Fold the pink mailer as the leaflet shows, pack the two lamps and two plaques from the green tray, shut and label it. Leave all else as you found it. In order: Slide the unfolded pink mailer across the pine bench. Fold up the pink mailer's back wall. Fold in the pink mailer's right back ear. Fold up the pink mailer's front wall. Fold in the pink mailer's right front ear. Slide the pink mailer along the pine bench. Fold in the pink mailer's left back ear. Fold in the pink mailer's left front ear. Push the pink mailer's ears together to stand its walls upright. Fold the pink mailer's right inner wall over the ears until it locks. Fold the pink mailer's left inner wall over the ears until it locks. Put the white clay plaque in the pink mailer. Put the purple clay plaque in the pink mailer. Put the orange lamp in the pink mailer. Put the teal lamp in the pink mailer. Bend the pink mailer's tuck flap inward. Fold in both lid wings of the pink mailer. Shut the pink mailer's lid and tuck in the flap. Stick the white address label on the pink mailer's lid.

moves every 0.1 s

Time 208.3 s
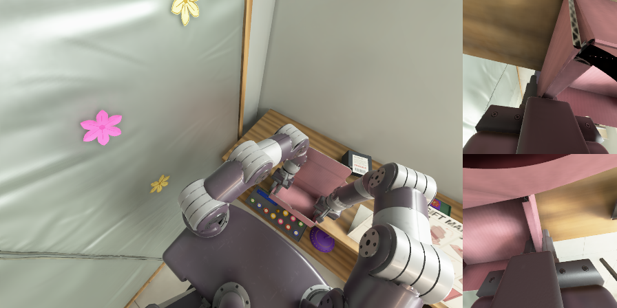C555 R609713311500600500579500439013e599589293 L557713337465587464579506439016e549604335 E539556

L501511500497499501500
L500510499496499500500
L500509498494500500500
L499506498493500500506
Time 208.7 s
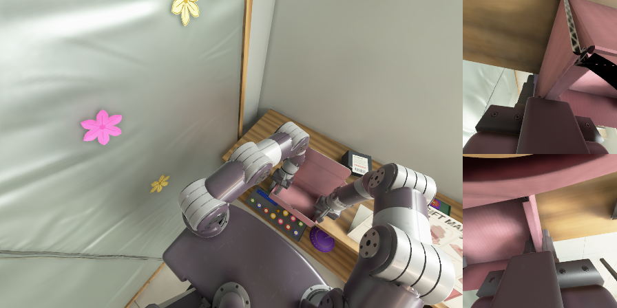C555 R609712311500600500579500438013e599589293 L558715337470589465579502439026e549603337 E539556

L499500497495500501500
R500502500500499500500 L498494498498500501500
R499501505 L498488504502500498500
R497500511 L499482512507500493500
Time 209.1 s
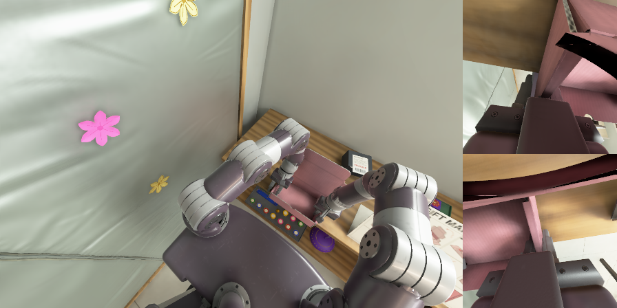C556 R608712311500600500579500439013e597589292 L557712337473590466579500439032e547598336 E539556

R495500517 L498478522511499491500
R493500524 L498475529513499490500
R493500526 L498472532514500489500
R494500527 L498469532514501489500
